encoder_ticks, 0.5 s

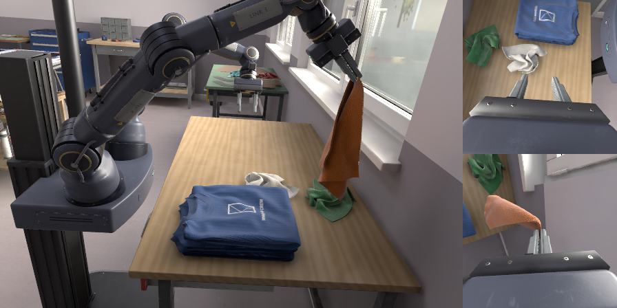R joints -9 43 29 34 -53 70 -72, 721 -160 1299, 71 0 -71, 71 0 71, 3. L joints 30 29 20 76 5 79 -103, 504 278 1070, 1 -57 -82, -100 -1 0, 49. Torso joints 541. Base. Camera 411 -934 1421, 3 91 -41, 100 -1 7
1947,2538,2374,2437,1441,2844,1229,3,2390,2376,2273,2918,2110,2946,873,49,541,0,0,2048

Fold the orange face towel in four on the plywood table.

1947,2537,2374,2439,1441,2843,1230,0,2390,2376,2273,2918,2110,2946,873,49,541,0,0,2048
